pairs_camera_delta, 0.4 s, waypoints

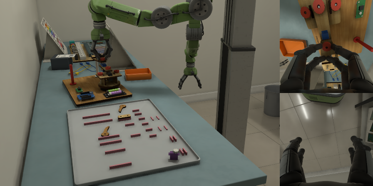R 363 -48 2084, 3 93 36, -100 5 -4, 126, tips 18 -74 147, 18 74 147, -18 74 147, -18 -74 147. L -190 -185 1453, 2 89 45, -98 10 -15, 18, tips 18 17 147, 18 -17 146, -18 -8 143, -18 7 143. Base. Camera 1314, -3 -93 -36

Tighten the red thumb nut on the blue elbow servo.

R: thumb thumb_x=+0 thumb_y=+0 thumb_z=+0 index index_x=+0 index_y=+0 index_z=+0 middle middle_x=+0 middle_y=+0 middle_z=+0 ring ring_x=+0 ring_y=+0 ring_z=+0 | L: position x=+14 y=+2 z=-4 rotation rx=+2.1 ry=+51.2 rz=+19.7 grip=-15 thumb thumb_x=+0 thumb_y=-11 thumb_z=-4 index index_x=-1 index_y=+14 index_z=-5 middle middle_x=+0 middle_y=+4 middle_z=-1 ring ring_x=+0 ring_y=-3 ring_z=-1 | base forward=+0 left=+0 turn_left=+0.0
